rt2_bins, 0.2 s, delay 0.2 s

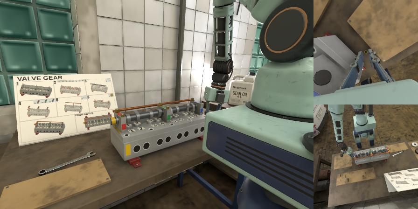R 379 -214 863, 5 10 -99, -45 -89 -11, 21. Base. Camera -89 393 1159, 81 -52 -27, -53 -85 2

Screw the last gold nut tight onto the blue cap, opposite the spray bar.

0 128 129 122 128 128 126 224 128 128 128
